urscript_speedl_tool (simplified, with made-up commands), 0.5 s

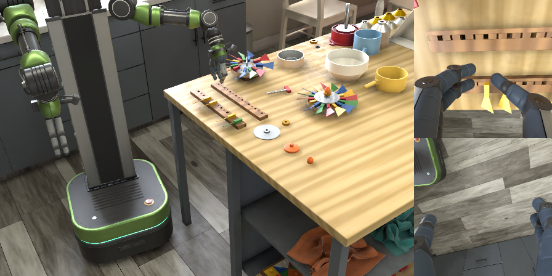R -480 765 1157, 0 100 0, 35 0 -94, 126, tips 0 -75 146, 12 74 147, -12 74 147. L -1 915 1773, 0 100 3, 43 3 -90, 20, tips 0 19 145, 12 -18 147, -12 -18 146. Base. Camera 1810, -3 56 82, 100 6 0

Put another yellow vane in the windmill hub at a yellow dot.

right: speedl(in_tool([-0.001, 0.000, 0.000, 0.00, 0.00, 0.00]), a=5)
right: rq_move(0)
right: set_thumb([0.000, 0.000, 0.000])
right: set_index([0.000, 0.000, 0.000])
right: set_middle([0.000, 0.000, 0.000])
left: speedl(in_tool([-0.099, 0.083, 0.050, 0.03, -0.01, -0.18]), a=5)
left: rq_move(214)
left: set_thumb([0.000, 0.000, 0.000])
left: set_index([0.000, 0.000, 0.000])
left: set_middle([0.000, 0.000, 0.000])
set_base([0.000, 0.000, 0.000])
